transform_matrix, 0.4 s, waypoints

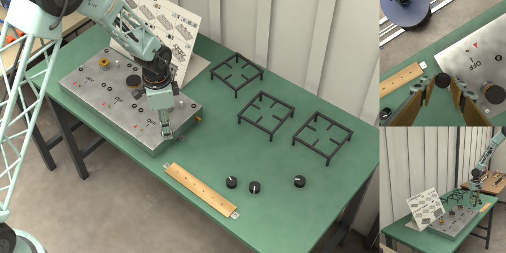R 702 32 114, 0 -2 -100, 62 78 -1, 40. Camera 22 -810 1435, 43 46 -78, 67 -74 -6
matrix: -0.785 0.620 0.002 0.702 0.620 0.785 -0.017 0.032 -0.012 -0.012 -1.000 0.114; gripper: 0.040

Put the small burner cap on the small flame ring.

matrix: -0.885 0.466 0.001 0.727 0.466 0.885 0.002 0.182 -0.001 0.002 -1.000 0.131; gripper: 0.030
